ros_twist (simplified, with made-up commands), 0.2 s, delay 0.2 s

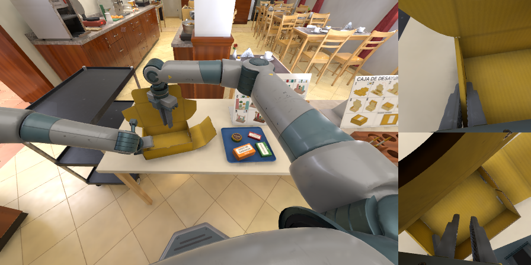R 633 0 138, 0 0 -100, -76 -65 0, 21. L 617 140 28, 57 -1 -82, -2 -100 0, 8. Base. Head -15 48. Camera 132 -21 607, 64 -18 -74, -27 -96 0

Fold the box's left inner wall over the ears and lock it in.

right_twist: {linear: {x: 0.018, y: 0.133, z: -0.013}, angular: {x: 0.03, y: 0.01, z: 0.72}}
right_gripper: {position: 0.013}
left_twist: {linear: {x: 0.000, y: 0.000, z: 0.000}, angular: {x: 0.00, y: 0.00, z: 0.00}}
left_gripper: {position: 0.000}
cmd_vel: {linear: {x: 0.000, y: 0.000}, angular: {z: 0.00}}
head: {pan: 0.00, tilt: 0.00}
